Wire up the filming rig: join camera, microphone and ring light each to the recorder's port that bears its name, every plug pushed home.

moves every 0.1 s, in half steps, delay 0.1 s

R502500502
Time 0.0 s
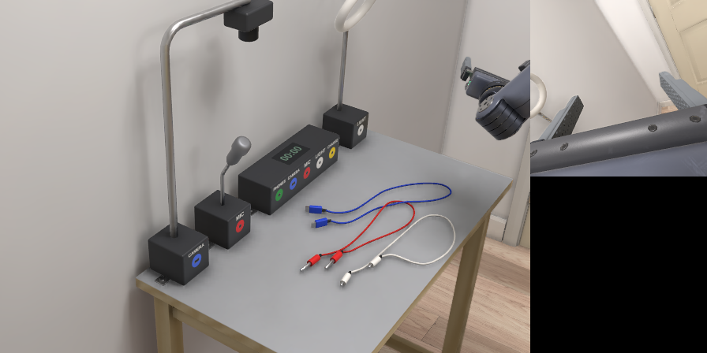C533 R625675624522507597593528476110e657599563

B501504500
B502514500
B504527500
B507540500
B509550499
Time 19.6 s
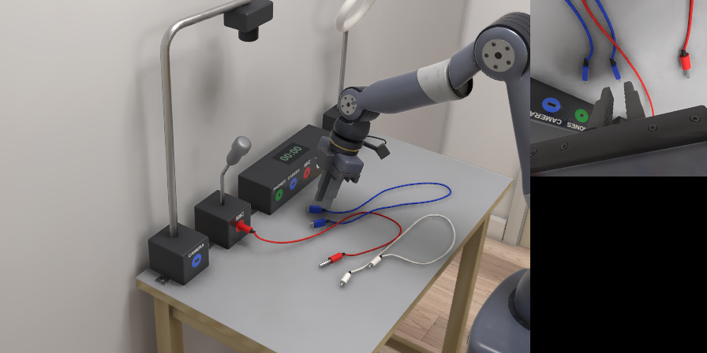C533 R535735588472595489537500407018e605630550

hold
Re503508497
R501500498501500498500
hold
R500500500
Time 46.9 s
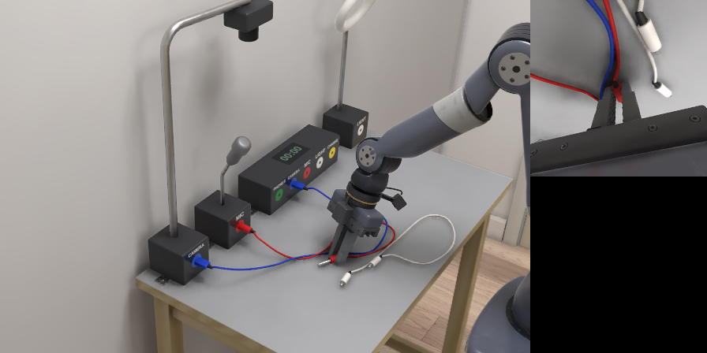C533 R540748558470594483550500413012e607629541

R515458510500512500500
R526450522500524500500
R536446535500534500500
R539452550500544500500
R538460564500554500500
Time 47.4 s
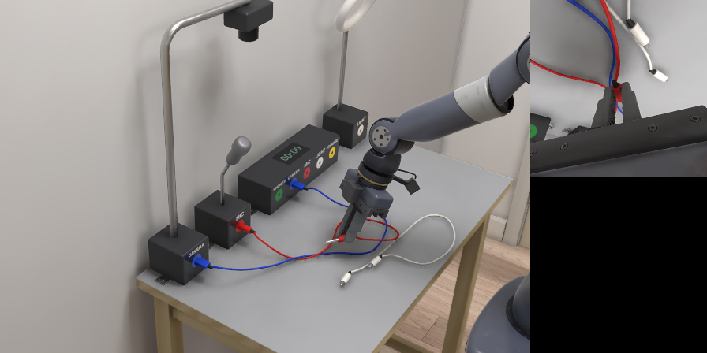C533 R547735564467594490530500405012e621624535

R529474575500556500500
R520484583500556500500
R507496589501554498500
R496506593501552498500
R485516594502548501500
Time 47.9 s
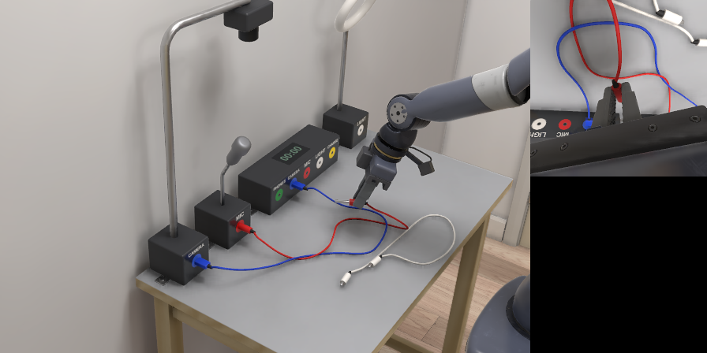C533 R552731586466594507478500402012e621624538

R478522593502546501500
R475526588502540501500
R472528575500532500500
R473526561500524500500
R476520545503516500500
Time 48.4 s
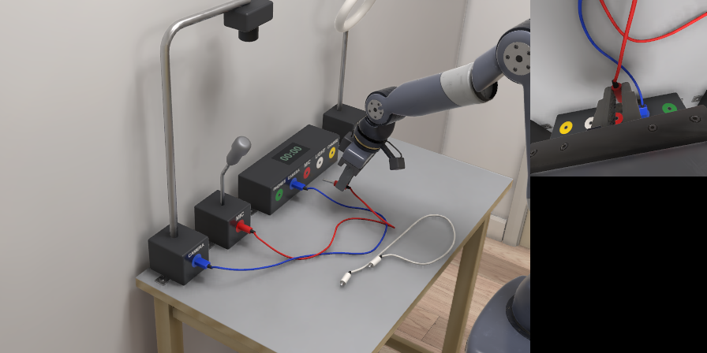C533 R546738610471594519444499417012e609631552

R484512526503508500500
R488506511
R495502503
hold
hold
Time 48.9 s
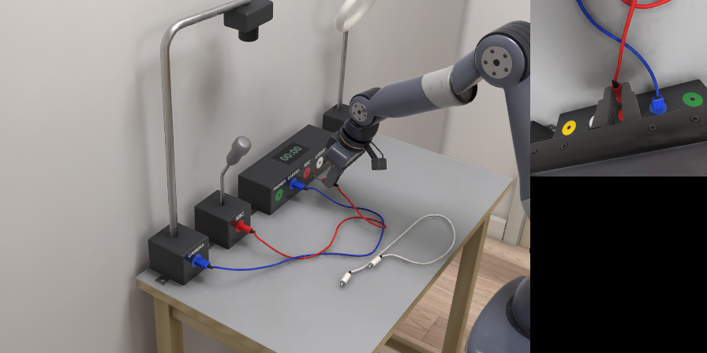C533 R542740615473594521440501420012e606634555

hold
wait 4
R500498503
R498498509499500502500
R493500512
R489500517
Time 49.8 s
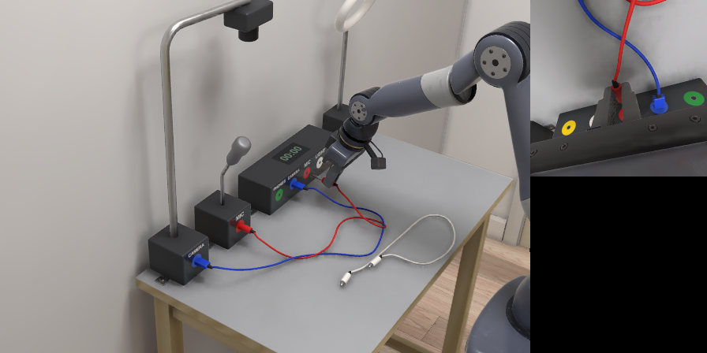C533 R541741616472594521440500420012e606634556

R487498515
R487498513
R484498510
R483498512
R483498514
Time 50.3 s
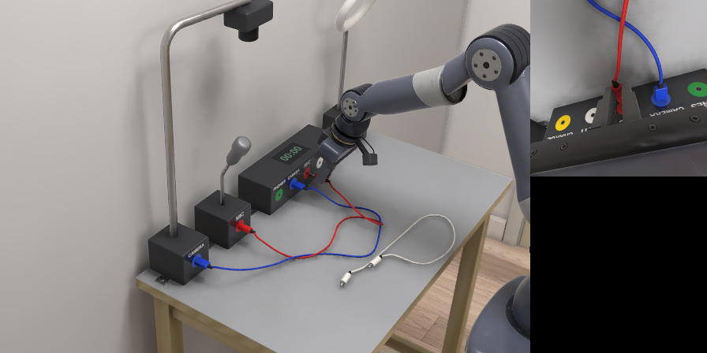C533 R537741620472594521440500420012e603637558

R481498513
R481498513
R481498513
R479500516
R479500516503500505500
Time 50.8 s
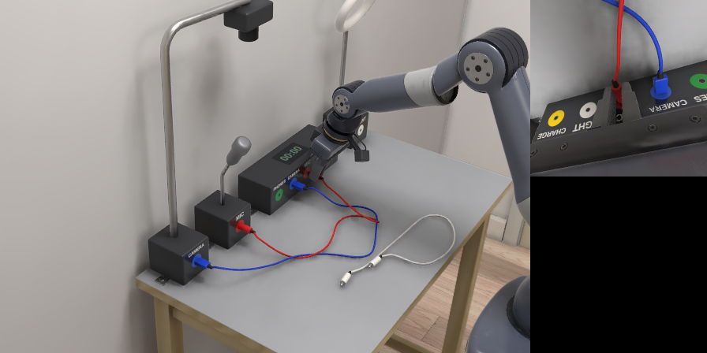C533 R533741623473594520440500420012e600639561

R481500513
R481500513
hold
hold
R493498505505500504500
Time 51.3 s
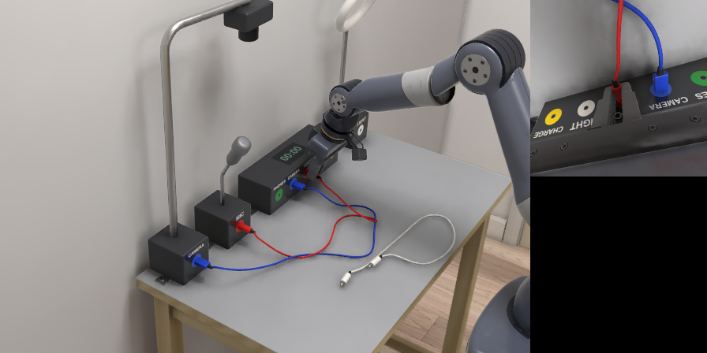C533 R533741623473594519440500420012e600640561

R504498498503500503500
R507498495
hold
hold
R501498498
hold
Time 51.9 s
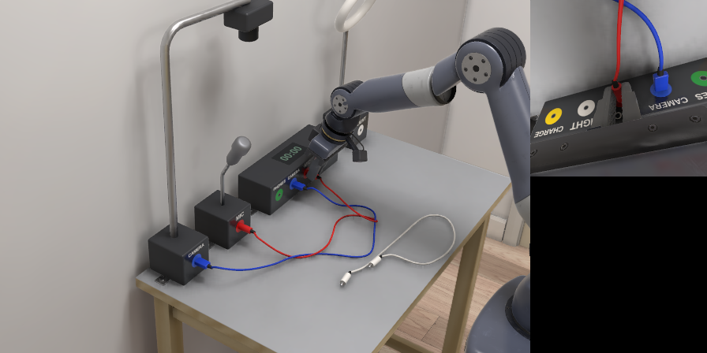C533 R533741623472594521440500420012e600639560

hold
hold
R501498498
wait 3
R503498500500500500517
hold
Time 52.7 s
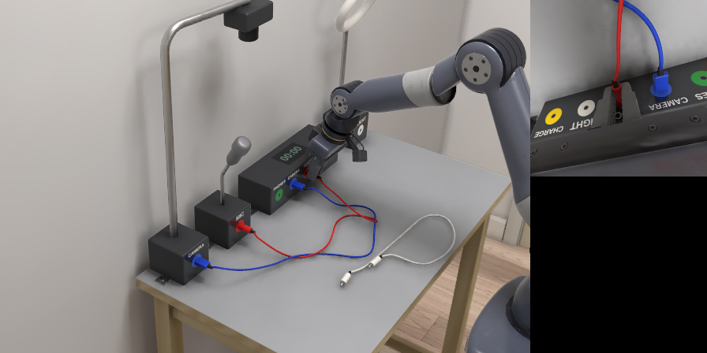C533 R533741623472594521440500420012e600639560

hold
hold
hold
R503494497
R508486494
